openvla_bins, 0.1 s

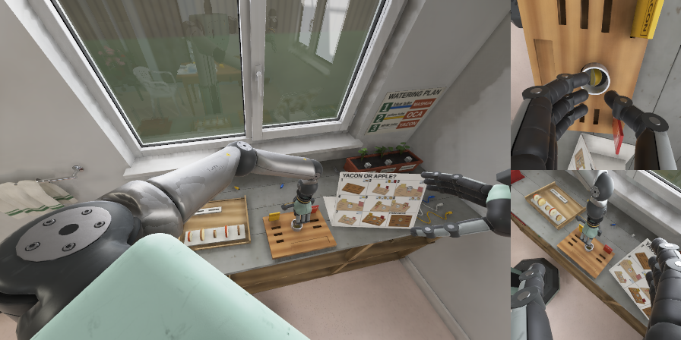R 397 80 393, -51 6 86, 59 -70 40, 126, tips 0 -75 145, 23 74 147, 0 74 147, -23 74 147. L 204 228 823, 0 72 69, -19 -68 71, 19, tips 0 20 145, 23 -17 146, 0 -17 147, -23 -16 146. Base. Head 31 46. Camera 1636, 0 -69 -72

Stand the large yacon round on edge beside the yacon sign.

128 128 128 128 128 128 255 128 128 128 128 128 128 128 128 128 128 128 128 127 124 124 128 128 128 39 128 128 128 128 128 128 128 128 128 128 127 129 128 128 128 128 128
